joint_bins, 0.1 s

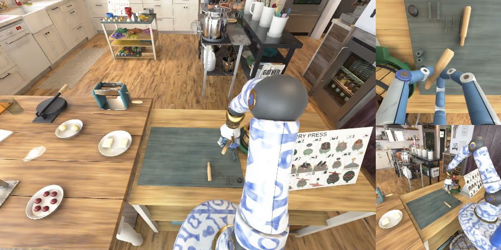R joints 2 30 -3 109 2 41 -66, 497 -32 134, 0 0 -100, 50 87 0, 9, tips 0 -18 145, 6 8 143, -5 9 142. Torso joints 572. Base. Camera 19 153 796, 68 1 -74, 2 -100 0

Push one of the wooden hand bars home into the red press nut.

128 131 123 119 132 135 142 33 128 128 128 128 128 128 128 128 128 128 128 128 128
